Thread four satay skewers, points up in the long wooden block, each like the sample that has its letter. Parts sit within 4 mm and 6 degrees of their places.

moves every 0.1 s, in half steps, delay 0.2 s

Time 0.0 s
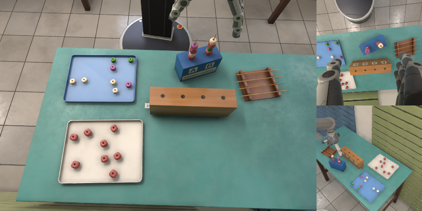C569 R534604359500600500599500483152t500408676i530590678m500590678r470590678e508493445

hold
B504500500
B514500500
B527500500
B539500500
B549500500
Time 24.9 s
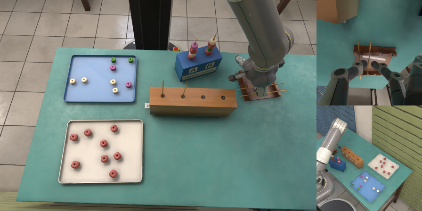C569 R595667339533594511483495598009t500483676i530623659m500515678r470623658e506533355

R501506502t500505500
Rt500505500m500495500
R498496501t500502500m500499500
R497470499499498507500t500502499i500501499m500495498r500500499
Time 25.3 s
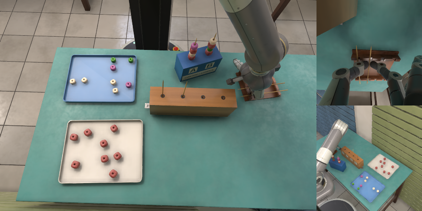C569 R595670339533594511482495598001t500487676i530622660m500511678r470623658e506534354

R495436498496494517500i500498501r500497502
R488414497494486531500t500504499i500497502m500494498r500496503
R476406491490482543500t500504499i500498502r500498501
R468406487486482549500i500501500r500501499
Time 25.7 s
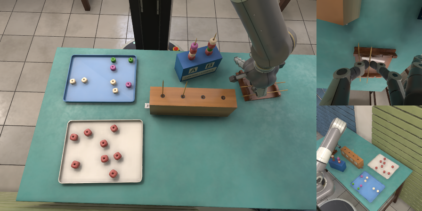C569 R593661339524596510479495598000t500488676i530618663m500511678r470618663e510525360

R462408488485482552500t500504498i500502499m500494497r500502498
R457410486483480553500r500503498
R452414484481480552500i500499501r500503498
R446418482480482550500
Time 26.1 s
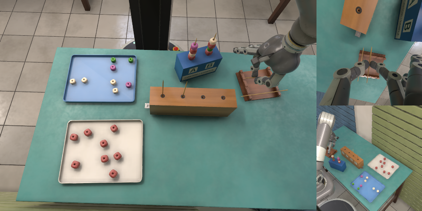C569 R585640336488599501467496594000t500488676i530617664m500510678r470612667e522513374

R442422481477482549500
R439426480476482550500
R436428482475482548500
R430434480472482547500
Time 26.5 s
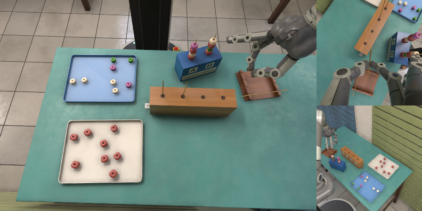C569 R572622331456588481455497589000t500488676i530615665m500510678r470615665e530507386

R425440478470482548500
R420450476470482546500
R417464475469482544500
R430492478473486538500
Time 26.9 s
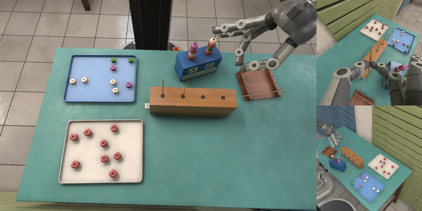C569 R556608326435563458443497582000t500488676i530615665m500510678r470616665e534503395

R448516485478490529500
R473518492487494516500
hold
Rt500503499m500495499
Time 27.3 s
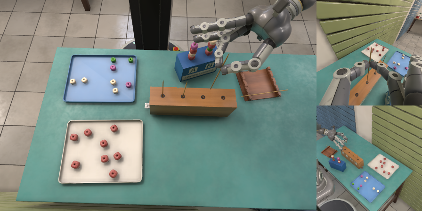C569 R542607321428538442436497577000t500488676i530615665m500510678r470616665e538505397

hold
hold
Ri500501499m500494498r500501499
R498506501
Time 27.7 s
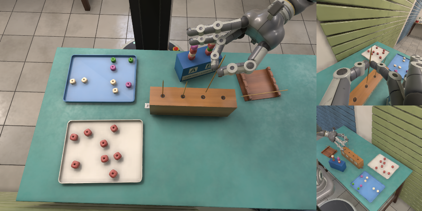C569 R542607321428537441436497577000t500488676i530615665m500511679r470616665e539506397

R498518501
R499528498
R499530498
R500528500
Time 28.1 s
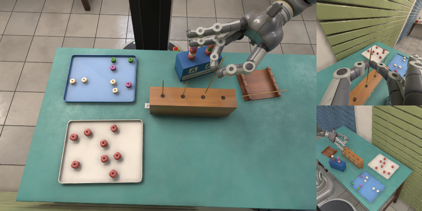C569 R542610321428536441436497577000t500488676i530613667m500510679r470613666e540508395

R501526502
R499524503
R498518501
R500522500e505516487
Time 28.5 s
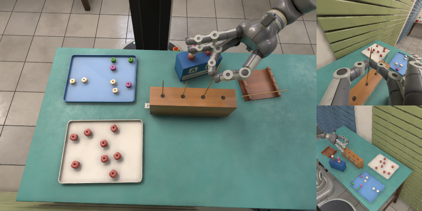C569 R542616321428536441436497577000t500488676i530613667m500510679r470613667e543511393

R500534500e509526481
R499554498e519538479
R501572497501498502500e527550476
R502576499e528556473
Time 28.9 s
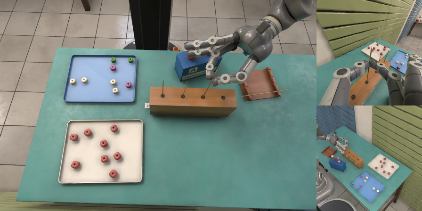C569 R542623321428536441436497577000t500488676i530613667m500510679r470613667e545517390

R500570500
R500548500t500502500i500502498m500497499r500502499
R500520500t500499500i500501500m500499500r500501500
R500502500t500498500i500501500m500502500
